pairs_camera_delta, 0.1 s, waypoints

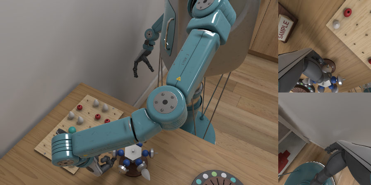R 27 -115 1502, 24 97 -5, -81 23 54, 96, tips 15 -12 123, 21 106 124, 4 106 125. L -85 199 843, 61 -22 76, 3 -95 -31, 15, tips 15 -27 124, 15 -69 125, 7 -45 63. Base. Camera 1598, 0 -67 -74

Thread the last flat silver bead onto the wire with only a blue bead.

R: position x=+0 y=+1 z=+0 | L: position x=+0 y=+0 z=+0 rotation rx=+0.0 ry=-0.1 rz=-0.2 grip=-14 thumb thumb_x=+0 thumb_y=-1 thumb_z=+0 index index_x=+0 index_y=+1 index_z=+0 middle middle_x=+0 middle_y=+0 middle_z=+0 | base forward=+0 left=+0 turn_left=+0.0
